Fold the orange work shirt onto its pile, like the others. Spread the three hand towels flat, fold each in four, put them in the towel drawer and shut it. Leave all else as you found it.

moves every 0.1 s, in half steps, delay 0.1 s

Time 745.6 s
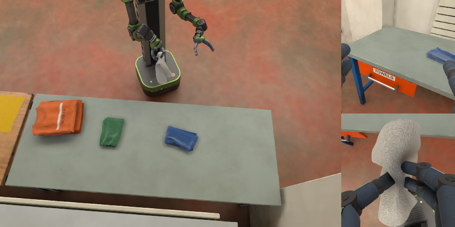C566 R490861520515590458401511489005t500490642i512512646m488512646e447877595 L578871542533514406406500467121t500570646i512432647m488432647e532879670

Ri500482491 B520570466
B520570467
B519569467
B518568467
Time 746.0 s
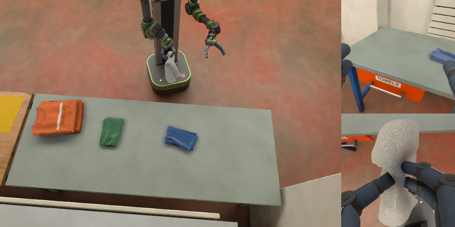C566 R508861521510590457401511500005t500490642i512512646m488512646e473877600 L598871534523514404403500477121t500570646i512432647m488432647e566879666

B518566468
B518565469
B517563470
B516561470
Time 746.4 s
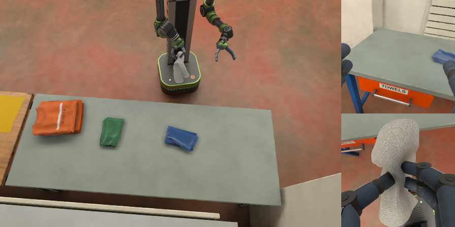C566 R525861520506590456401511509005t500490642i512512646m488512646e498877603 L615871525513514402401500487121t500570646i512432647m488432647e596879660

B515558472
B515555474
B514552475
B513549476
